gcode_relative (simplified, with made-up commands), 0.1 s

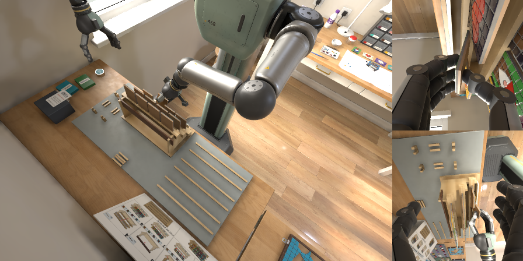R 425 -386 1173, 0 24 -97, -100 3 1, 110, tips 0 -65 145, 23 62 147, 0 62 147, -23 62 147. L 346 -129 1001, 6 -45 -89, 99 -9 11, 1, tips 0 13 144, 23 -5 146, 0 -5 146, -23 -6 146. Base. Camera 776 296 1742, -45 -23 -86, -60 79 11

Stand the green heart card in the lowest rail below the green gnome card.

T1 G91 G1 X0.0 Y0.0 Z0.0 A0.0 B0.0 C0.0 S109.4
T2 G91 G1 X1.6 Y-1.1 Z-0.8 A0.6 B-0.1 C0.4 S0.0
